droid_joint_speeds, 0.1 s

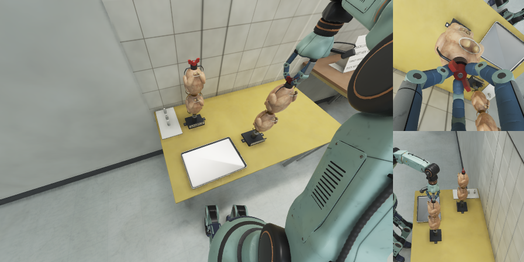R joints 19 20 62 3 89 -131, 502 -166 447, -1 0 -100, -37 93 1, 18, tips 0 -15 147, 17 10 147, -13 8 147. Torso joints 239. Base. Head 0 56. Camera 46 210 754, 56 0 -83, 0 -100 0

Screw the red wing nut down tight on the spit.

[0.00, 0.00, 0.03, 0.00, -0.03, 0.00, 0.91, 0.000, -0.019, -0.012, -0.035, -0.022, -0.018, 0.032, -0.017, -0.023, 0.000, 0.000, 0.000, 0.00, 0.00, 0.00]
